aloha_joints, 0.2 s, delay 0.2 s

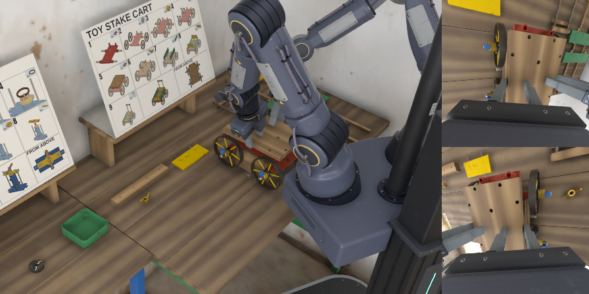R joints -17 55 24 99 -25 39 30, 370 116 935, -16 32 -94, 40 -85 -35, 38. L joints 28 16 10 137 -1 18 6, 319 218 936, 16 -33 -93, 40 -84 37, 38. Torso joints 575. Base. Camera -785 908 1967, 68 -36 -64, -43 -90 6
[0.489, 0.276, 0.172, 2.394, -0.016, 0.316, 0.103, 0.34, -0.304, 0.963, 0.414, 1.730, -0.435, 0.689, 0.528, 0.34, 0.575, 0.000, 0.000, 0.000]

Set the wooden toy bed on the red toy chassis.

[0.495, 0.324, 0.174, 2.394, -0.012, 0.274, 0.090, 0.33, -0.301, 0.990, 0.410, 1.735, -0.438, 0.646, 0.524, 0.33, 0.575, 0.000, 0.000, 0.000]
